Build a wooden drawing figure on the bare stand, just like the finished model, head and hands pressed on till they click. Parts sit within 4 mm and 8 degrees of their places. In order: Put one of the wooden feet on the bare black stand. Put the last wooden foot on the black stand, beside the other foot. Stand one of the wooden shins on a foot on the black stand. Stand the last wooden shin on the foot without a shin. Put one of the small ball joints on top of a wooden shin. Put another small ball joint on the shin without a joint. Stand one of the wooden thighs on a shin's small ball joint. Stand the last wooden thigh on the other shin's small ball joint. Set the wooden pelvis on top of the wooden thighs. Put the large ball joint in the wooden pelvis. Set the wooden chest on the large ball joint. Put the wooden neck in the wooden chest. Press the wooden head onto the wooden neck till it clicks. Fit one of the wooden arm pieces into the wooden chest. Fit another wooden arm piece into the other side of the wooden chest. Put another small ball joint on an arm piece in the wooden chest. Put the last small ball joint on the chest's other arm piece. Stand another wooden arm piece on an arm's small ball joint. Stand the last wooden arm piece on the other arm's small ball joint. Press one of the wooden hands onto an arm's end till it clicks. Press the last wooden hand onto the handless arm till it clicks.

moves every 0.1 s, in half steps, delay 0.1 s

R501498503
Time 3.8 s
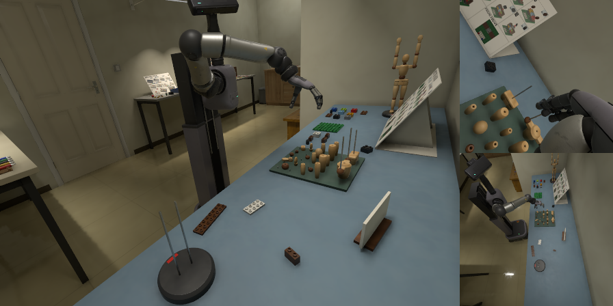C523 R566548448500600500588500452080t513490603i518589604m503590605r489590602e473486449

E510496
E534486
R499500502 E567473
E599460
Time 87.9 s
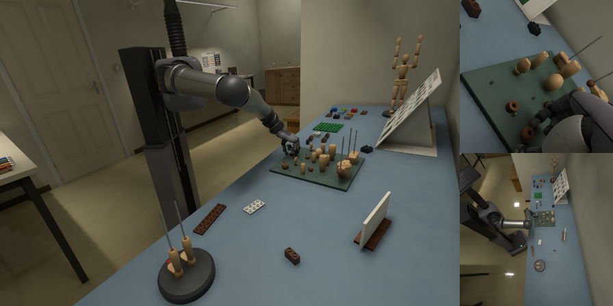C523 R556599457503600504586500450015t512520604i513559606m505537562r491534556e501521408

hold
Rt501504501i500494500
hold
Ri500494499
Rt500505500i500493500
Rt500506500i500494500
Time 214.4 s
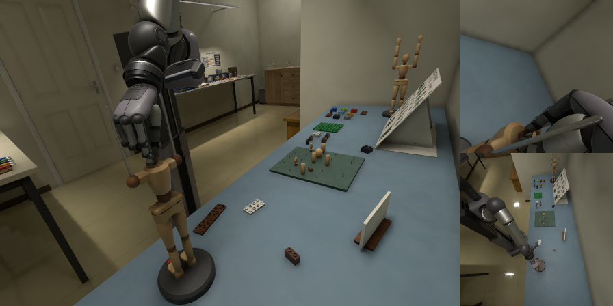C523 R465531329499600493481493402002t513528605i513549607m505537555r491535550e472437408

hold
hold
hold
Rt501504499i501495499
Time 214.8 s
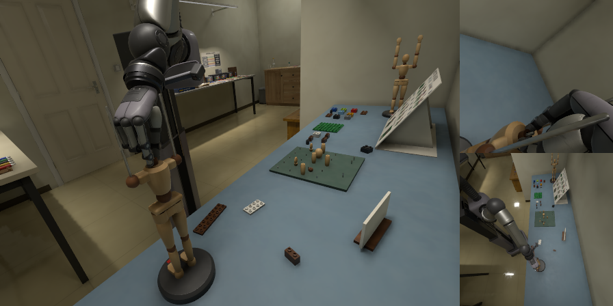C523 R465531329499600493481493402002t513528605i513549607m505537555r491535550e472437407

Rt500501500i500499500
Rt500498500i500501500
Rt500497500i500503500
Rt500496499i500504499
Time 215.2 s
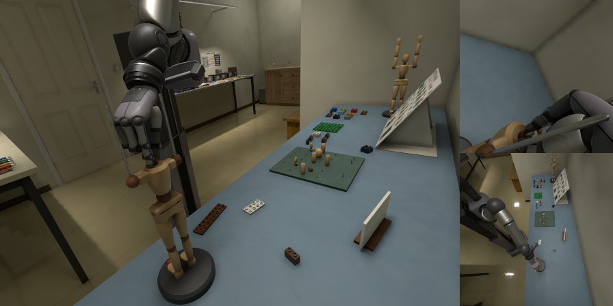C523 R465531329499600493481493402005t513526605i513550607m505537555r491535550e472437407

Rt500493500i499510499m500500502r500500501
Rt500495500i499507499m500501503r500499503
Rt500498500i500504499m500500503r500499504
Rt500501500m500501503r500499504
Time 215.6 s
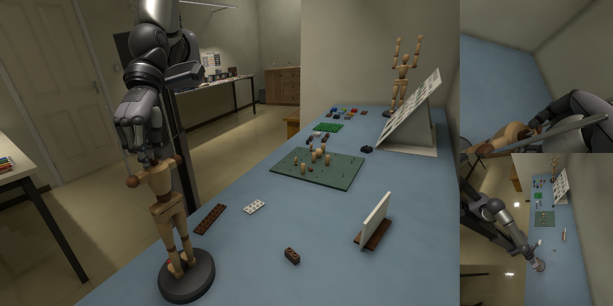C523 R465531329499600493481493402014t513521605i512558606m506537558r491534552e472437407

Ri500499500m500500502r500500503
R501496503m500500502
R501492503
R499482502m500500502
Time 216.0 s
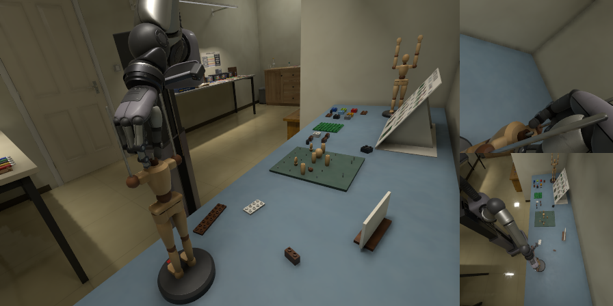C523 R465531329499600493481493402013t513522605i513557606m506537560r491534555e472437408

R499472502
R497464507t500498500i500501500
R492464518m500500501
R489474532t500495500i500504500
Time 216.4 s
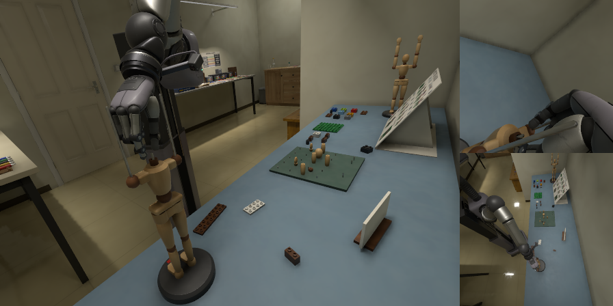C523 R464526330499600493481493402014t513521605i513558606m506537562r491534555e473434411

R489490547
R497508564t500495500i500505500
R510524578
R533534586502500501500t500497500i500503500
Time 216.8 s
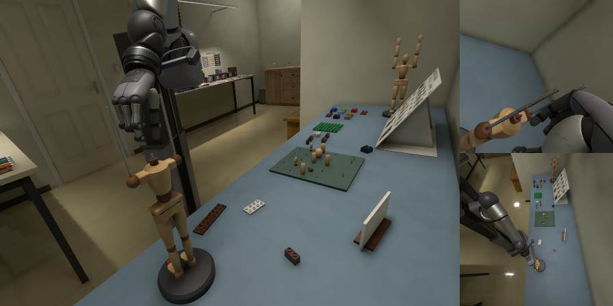C523 R464527342499600493481493402022t512516605i513563606m506537562r491534555e468429416

R554538588e512492518
R571540589502502501500
R580540588503502499500
R583540587
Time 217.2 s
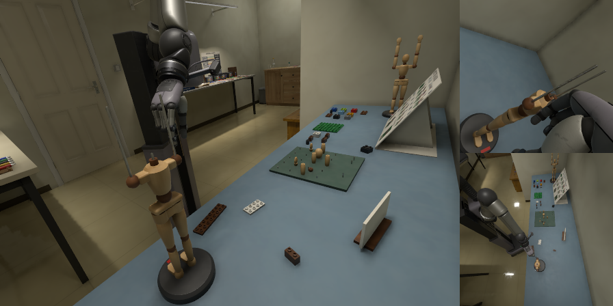C523 R477535358499600494480494402024t512514605i513564606m506537562r491534555e474428420

R585538586
R585538586502502501500
R585538586
R585538588503502499500e573528554
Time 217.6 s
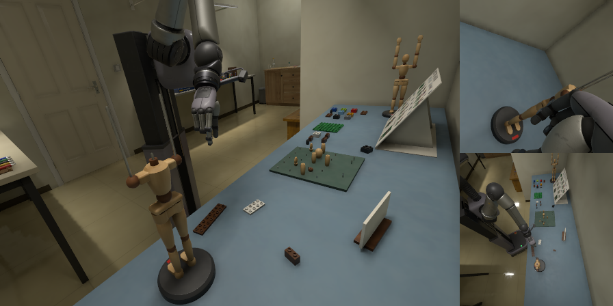C523 R491541371499600494479494402024t512514605i513564606m506537562r491534555e488432428

R585538588e560528553
R585538586503500499500e553530550
R586538584503496499500
R587538582503492499500
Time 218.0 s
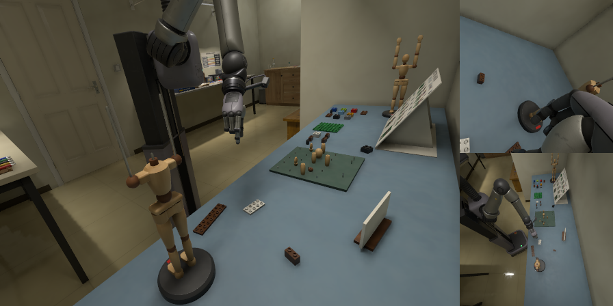C523 R506548386500600495479495402024t512514605i513564606m506537562r491534555e498437437

R590540581503486499500
R591540577503478499500
R594540576503472499500
R594538575503468499500
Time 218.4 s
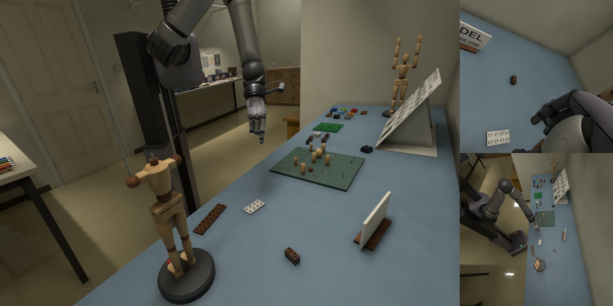C523 R523556400500600497491497400024t512514605i513564606m506537562r491534555e505443443

R597538573503466499500
R596538571502464501500e532544533
R596538571502464501500
R595540573503464499500
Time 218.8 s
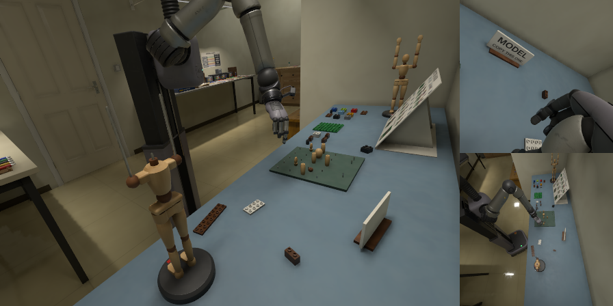C523 R541563413500600498513498401024t512514605i513564606m506537562r491534555e511451448

R597540573503464499500
R595540573501466498500
R595540573501468498500
R593542572501472498500
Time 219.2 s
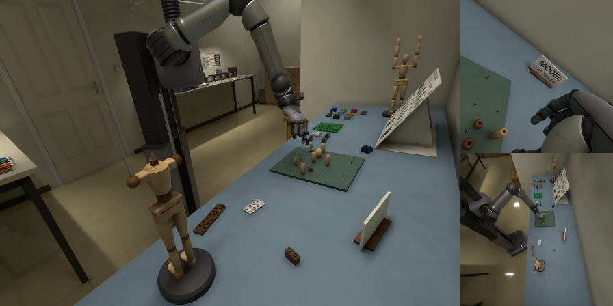C523 R559571427500600499534499406024t512514605i513564606m506537562r491534555e515461451

R590546570501478498500
R582550567501486498500
R573552563501492498500
R558548553
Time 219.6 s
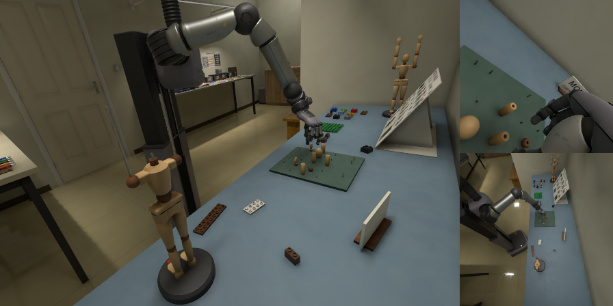C523 R574580440500600500544500410024t512514605i513564606m506537562r491534555e519477453

R542544539500498500500
R527534524
R512524512
R504512506
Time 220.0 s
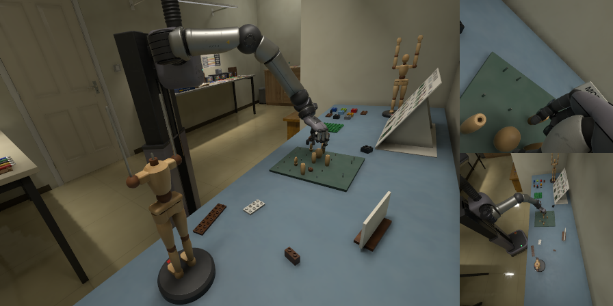C523 R580588445499600500545500411024t512514605i513564606m506537562r491534555e519488454

R501504503
hold
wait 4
R498498499
hold
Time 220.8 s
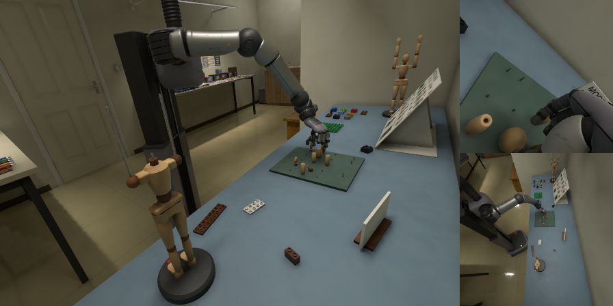C523 R580588445500600500545500411024t512514605i513564606m506537562r491534555e519489454

hold
R497498501
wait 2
R499504502
R498510504
R498520504
